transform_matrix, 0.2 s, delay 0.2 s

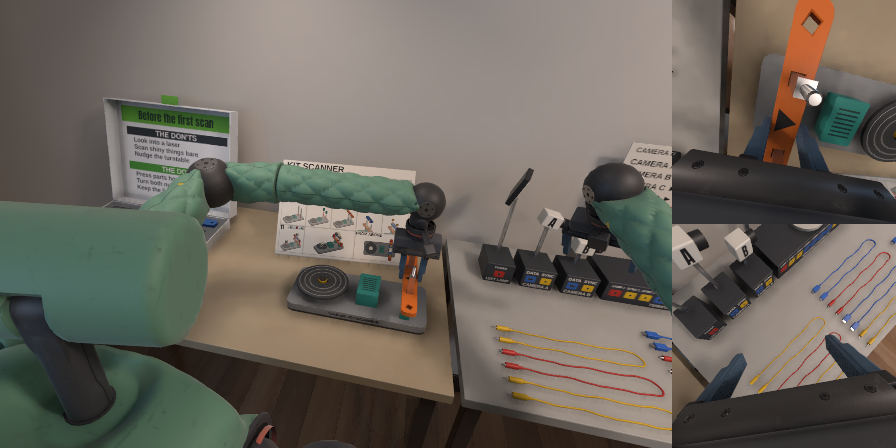R 653 -711 255, 32 -35 -88, -53 -84 14, 110. L 660 -328 114, 0 0 -100, -1 100 0, 35. Base. Camera -105 -267 679, 85 16 -50, 21 -98 6
right matrix: 0.786 -0.527 0.322 0.653 -0.419 -0.838 -0.349 -0.711 0.454 0.139 -0.880 0.255; gripper: 0.110
left matrix: -1.000 -0.015 -0.001 0.660 -0.015 1.000 0.002 -0.328 0.001 0.002 -1.000 0.114; gripper: 0.035
base: 0.000 0.000 0.000

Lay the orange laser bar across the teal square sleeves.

right matrix: 0.786 -0.527 0.322 0.653 -0.419 -0.838 -0.349 -0.711 0.454 0.139 -0.880 0.254
left matrix: -1.000 -0.014 -0.001 0.660 -0.014 1.000 0.001 -0.328 0.001 0.001 -1.000 0.095; gripper: 0.029
